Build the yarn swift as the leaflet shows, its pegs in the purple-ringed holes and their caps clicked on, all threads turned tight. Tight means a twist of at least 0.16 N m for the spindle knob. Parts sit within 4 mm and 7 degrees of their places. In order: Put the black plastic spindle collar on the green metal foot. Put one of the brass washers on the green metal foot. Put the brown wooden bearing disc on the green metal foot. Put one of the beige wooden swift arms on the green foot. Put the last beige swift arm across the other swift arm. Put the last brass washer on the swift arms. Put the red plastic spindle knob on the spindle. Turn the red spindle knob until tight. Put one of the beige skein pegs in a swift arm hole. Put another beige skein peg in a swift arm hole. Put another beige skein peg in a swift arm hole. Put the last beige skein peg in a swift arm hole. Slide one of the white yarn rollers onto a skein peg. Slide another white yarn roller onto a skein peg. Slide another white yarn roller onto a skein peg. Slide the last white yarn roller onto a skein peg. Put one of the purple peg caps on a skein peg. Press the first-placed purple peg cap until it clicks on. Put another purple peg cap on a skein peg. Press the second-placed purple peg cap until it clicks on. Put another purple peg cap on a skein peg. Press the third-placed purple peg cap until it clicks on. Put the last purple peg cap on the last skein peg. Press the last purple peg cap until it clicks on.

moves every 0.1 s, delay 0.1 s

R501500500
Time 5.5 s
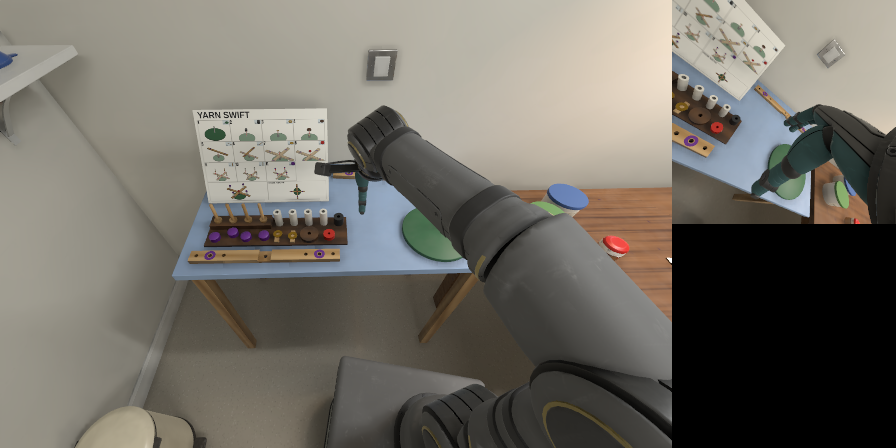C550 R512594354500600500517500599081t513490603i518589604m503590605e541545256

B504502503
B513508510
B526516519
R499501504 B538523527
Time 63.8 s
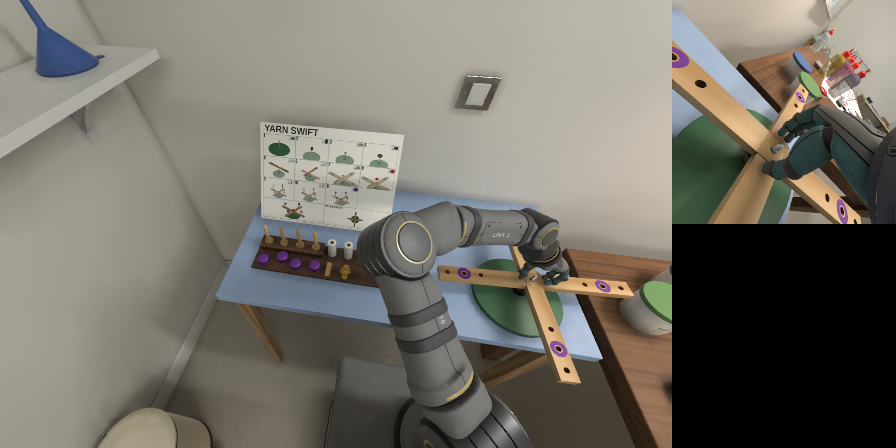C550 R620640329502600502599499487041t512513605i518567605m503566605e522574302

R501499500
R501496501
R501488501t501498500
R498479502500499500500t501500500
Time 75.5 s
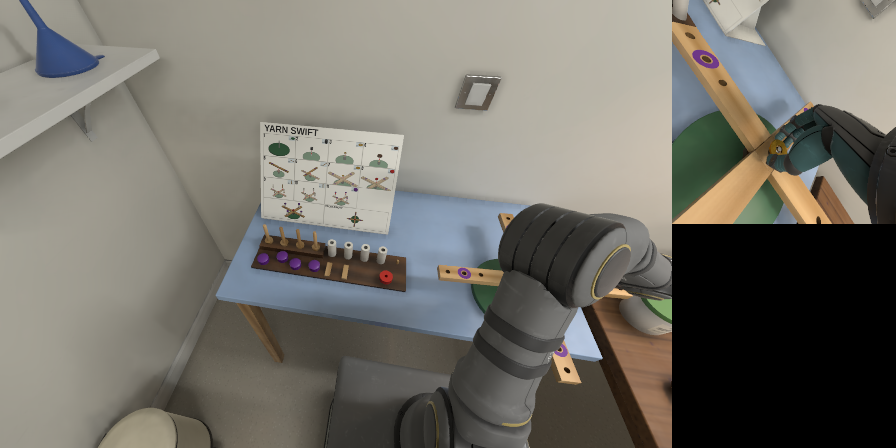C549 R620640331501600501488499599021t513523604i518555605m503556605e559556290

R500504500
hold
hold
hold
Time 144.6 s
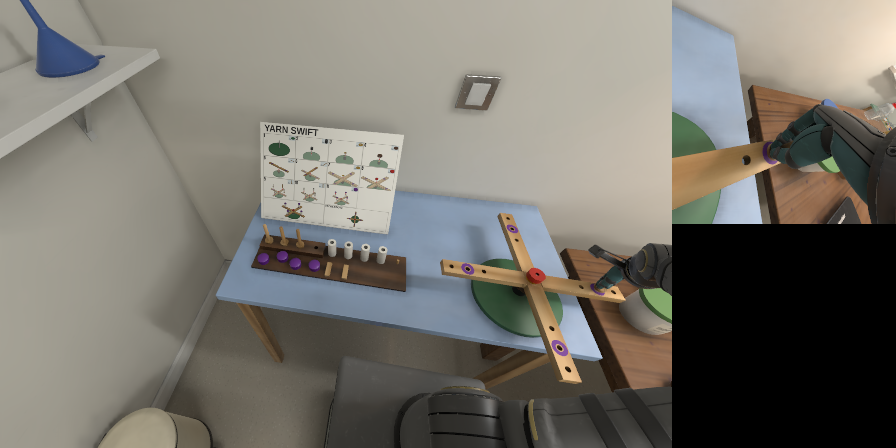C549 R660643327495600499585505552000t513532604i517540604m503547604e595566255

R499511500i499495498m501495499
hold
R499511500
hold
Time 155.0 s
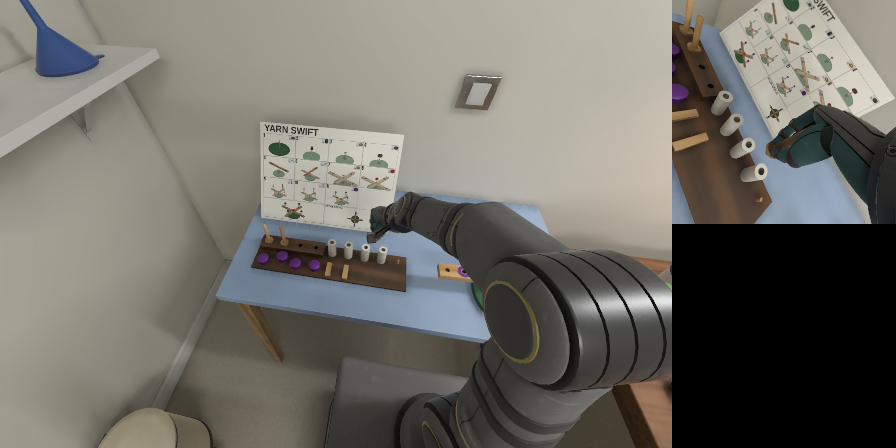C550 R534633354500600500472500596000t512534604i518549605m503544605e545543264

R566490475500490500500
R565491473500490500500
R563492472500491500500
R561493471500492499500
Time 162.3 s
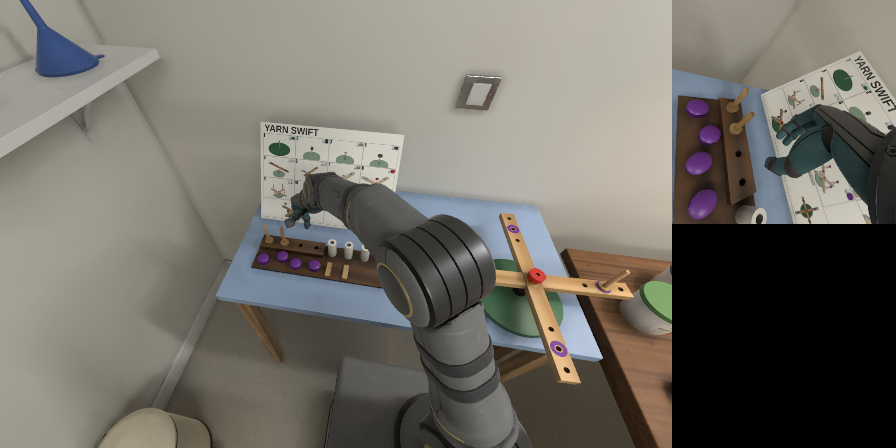C550 R477633367501600499449501586029t513519604i518560606m504560605e523554282

R472504500
R480503500
R488501500
R493500500
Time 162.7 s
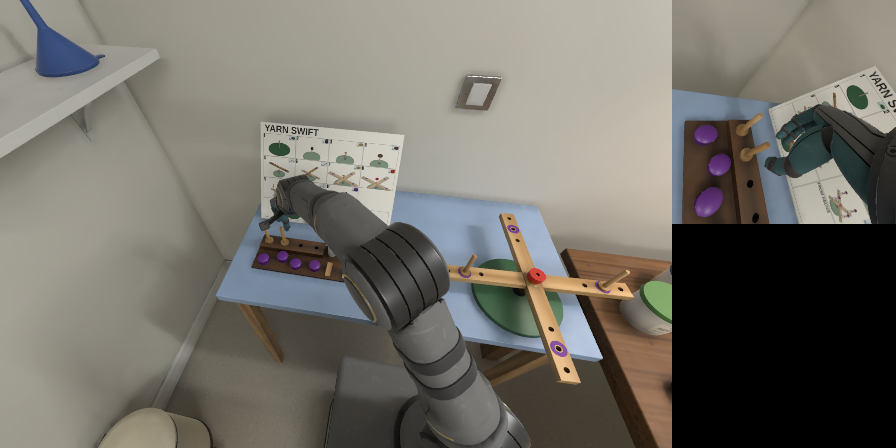C550 R465635367501600500449500586029t513519604i518560606m504560605e516558283

hold
R500500500
hold
hold
hold
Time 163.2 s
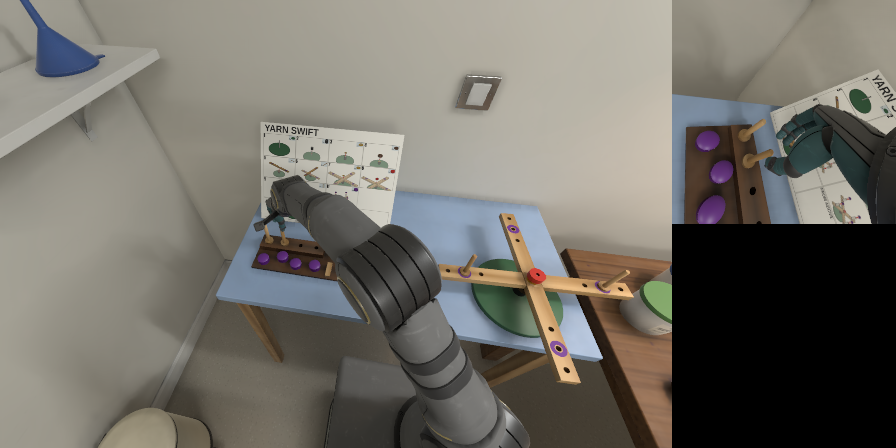C550 R463636367500600500449500586029t513519604i518560606m504560605e515559283

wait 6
R502512500t500504500i500496500m500496500
R502525500i500496499m500499499
R502540500t500501500i500497500m500498500
R501545500t500501500i500498500
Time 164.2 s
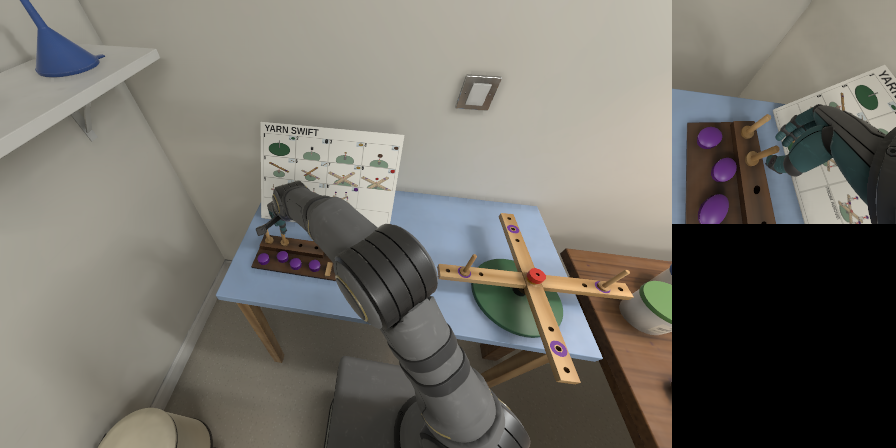C550 R463641367500600500449500586023t513522604i518557605m504558605e514560284

R501541500t501506499i500495499m500497500
R501530500t500499500i500499500m499500500
R501516500t500505499i500497499m500498499
Rt500499500i500502500m500499500
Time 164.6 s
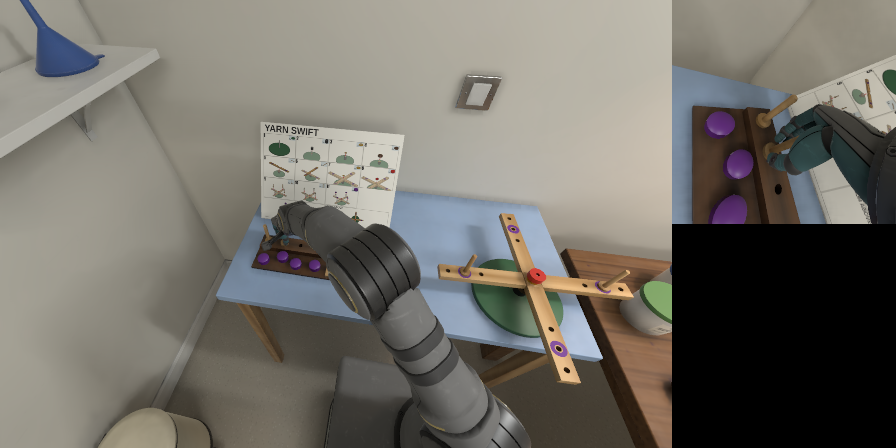C550 R463655367500600500449500586019t513524604i518554605m503557605e512565289

Rt500503500i500499500
Rt500507499i500496499m500498500
Rt500498501i500502501m500500501
Rt500499501i500500501m500498501
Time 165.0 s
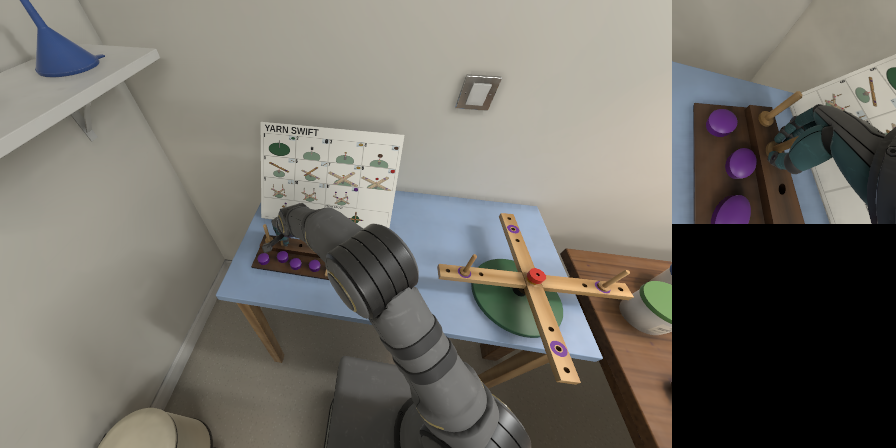C550 R463655367500600500449500586015t513527604i518553605m504555605e512565289

Rt500501501i500498501m500496500
Ri500495500m500494500
Rt500505500i500494500m500494500
R501500500t500505500i500494500m500500499
Rt500505500i500494500
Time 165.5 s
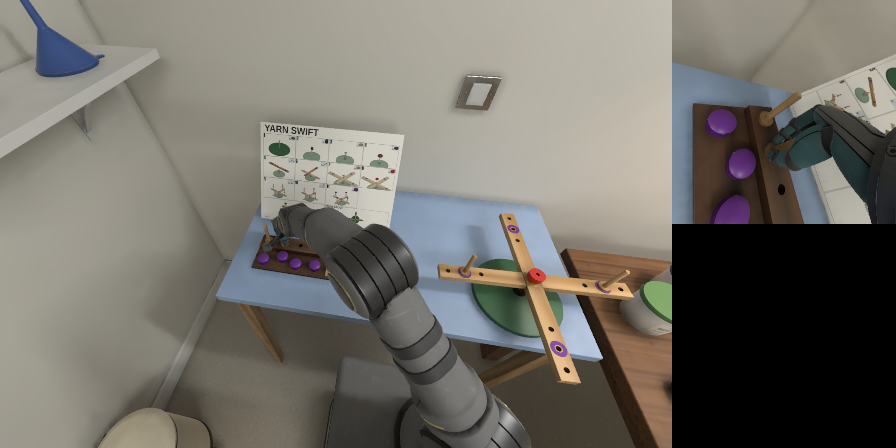C550 R463655367500600500449500586009t513529605i518549606m503552607e512565289

Rt500501500i500494500m500498499
Rt500505498i499496498m500495499
Rt501509497i499494497m500494499
Rt500505498i499497498m500497499
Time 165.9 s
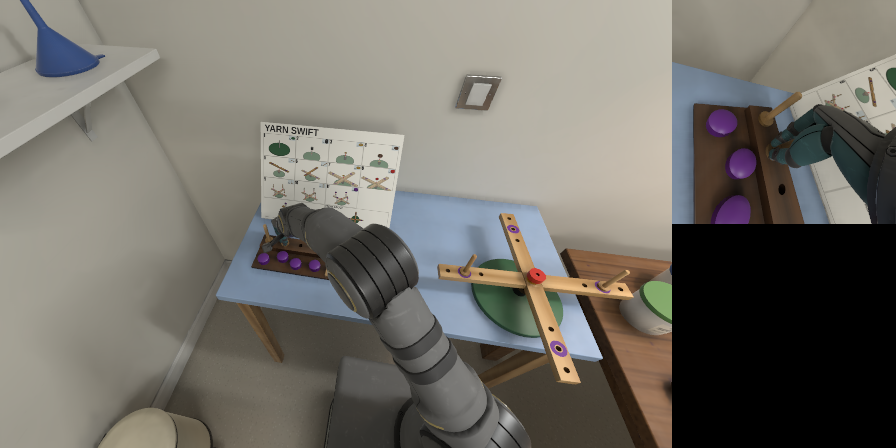C550 R463655367500600500449500586004t513531605i518545606m503550605e512565289

R502498500t500506498i500499498m500498499
R502490500t500507498m500497499
R503480500t501508497i500499497m500496498
R508468500500501501500t500506497i500498498
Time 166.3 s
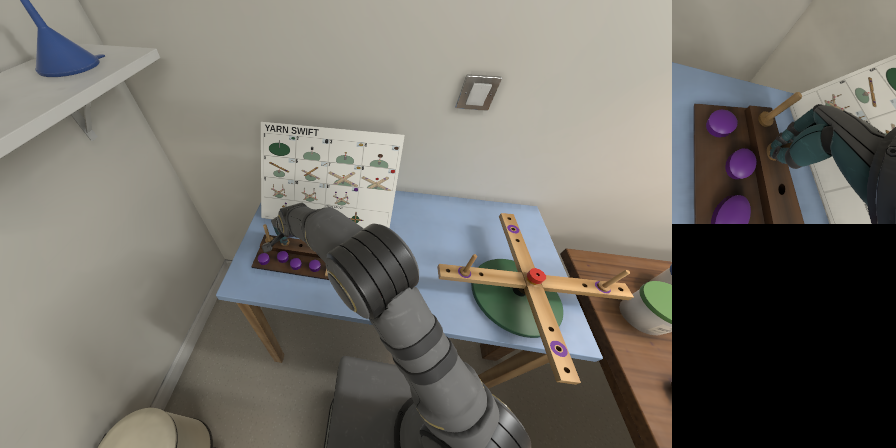C550 R463653367500600500449500586000t513534604i518543604m503549605e513564288

R518463500500502501500t500506498i500496499m501494498
R536467501500504500500
R553476501500506500500
R565485501500508500500
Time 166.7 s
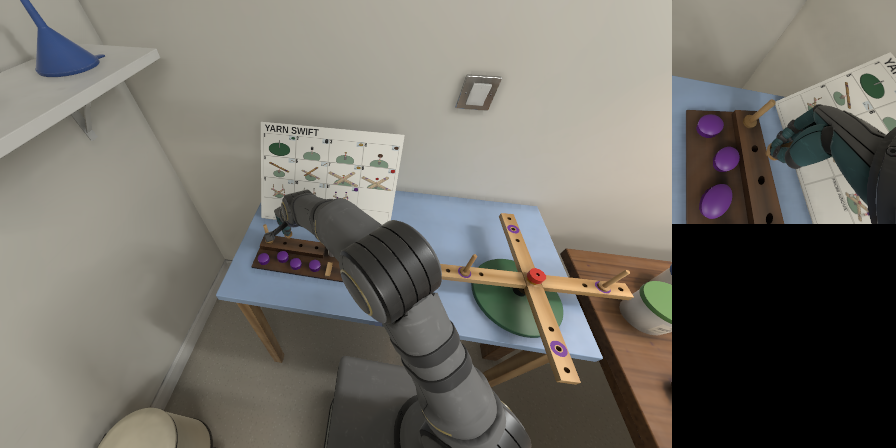C550 R471642367500600500452500588000t514533604i518542604m504549605e520557284

R570491500500509500500
R570493500499510500500
R570495500499510499500t500508497i499496498
R571495500499511499500t500507498i499497499
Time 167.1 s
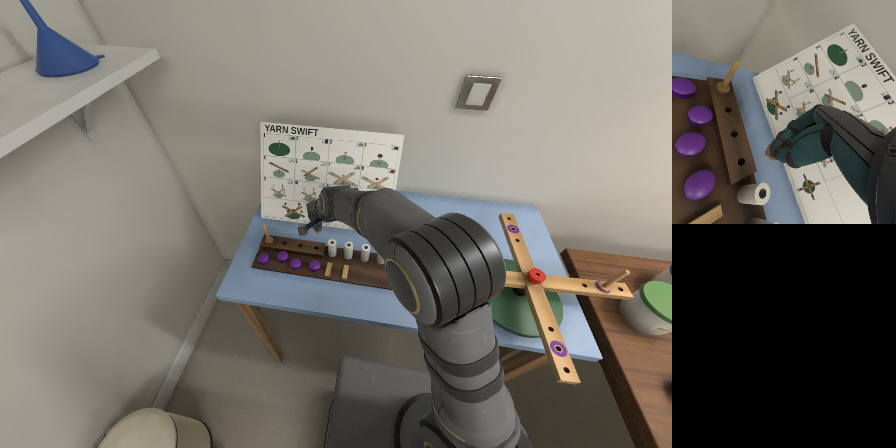C550 R491639367499600500460499592000t514533604i518542604m504549605e528552281

R571495500500511500500
R571495501500512500500
R571495501500512500500i500496498
R570495501500513500500
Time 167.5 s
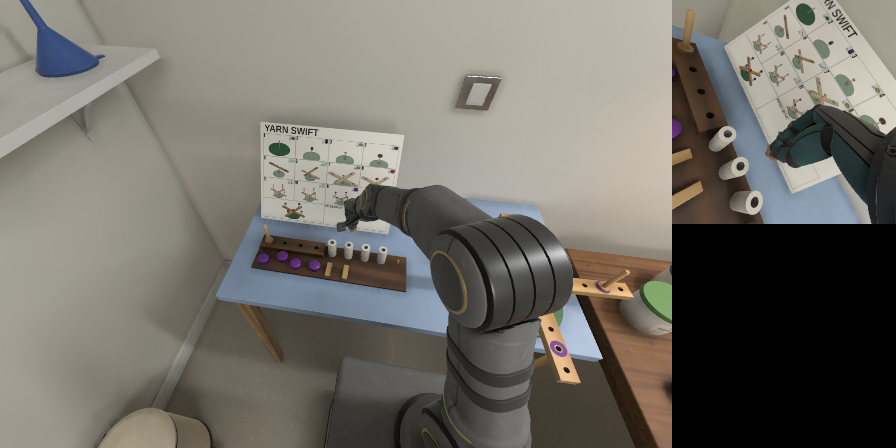C550 R515637367500600500473500596000t513533604i517542605m504549605e537548278

R571495500500513500500
R571495500500513500500
R571495500499513499500
R570495501500513499500
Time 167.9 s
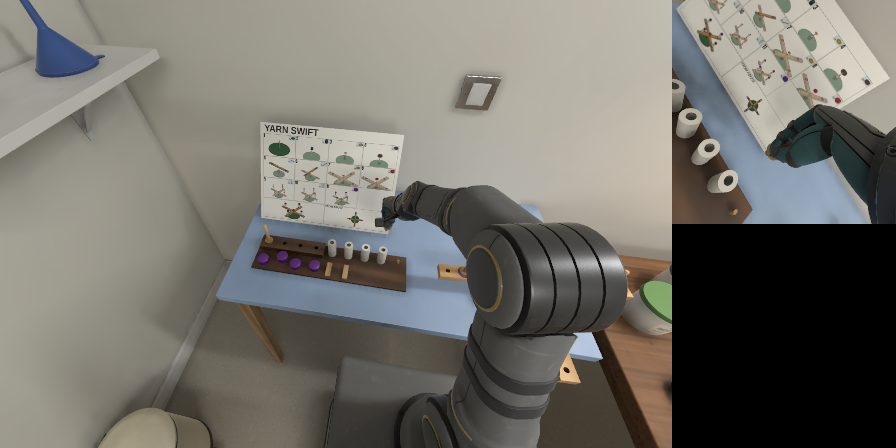C550 R539636367499600500488500599000t513533604i518542604m504549605e544546276

R570495501500513499500e510502503
R570496500500513500500
R570495500500512500500
R571495500500512500500t500509497i499495498m500493497
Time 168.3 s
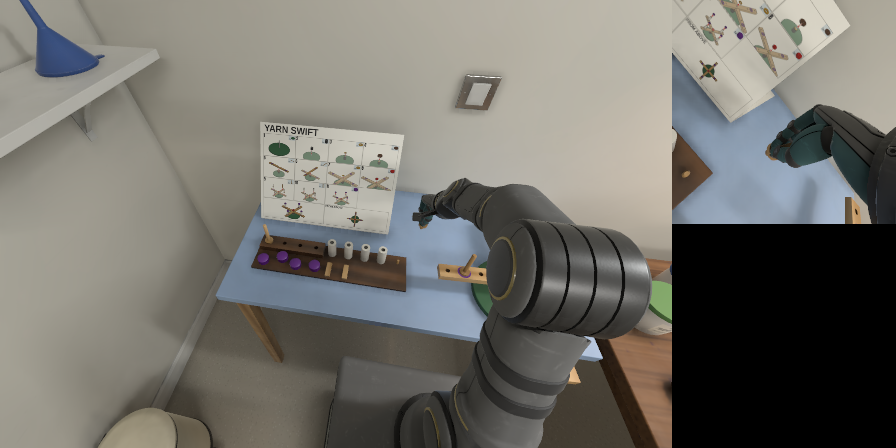C550 R563634368500600500503500600000t513533604i518542604m504549605e548547277

R571495501500511500500t500507498i499497499m500494498
R571496501500511500500t500508497i499496498m500494497
R570495501500510500500t500510497i500495498m500493497
R570495500500509499500t500511496i500494498
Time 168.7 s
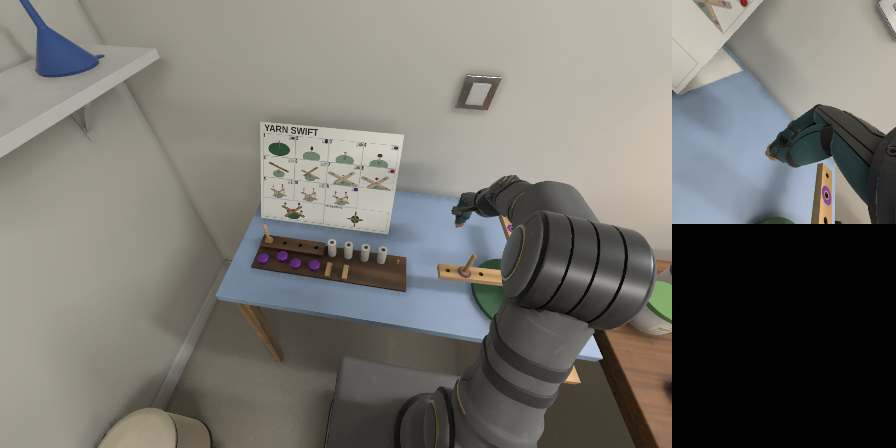C550 R591632368499600500518500598000t513533604i517542604m503548605e556550282

R568495500500508499500
R562496500500507500500i499493497m501493497
R554496500500505500500t500511496m501492497
R542497500
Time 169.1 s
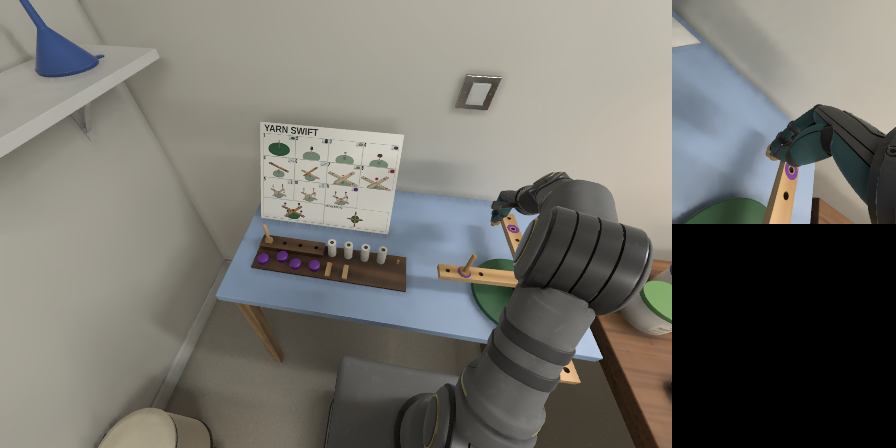C549 R614632370499600499529501596000t514534604i518541604m503548605e563557289

R532498500501502499500t499509497i499495498m501493497
R521498500t499508497i499496498
R514499500t499507498m501494497
R508499501t499508497
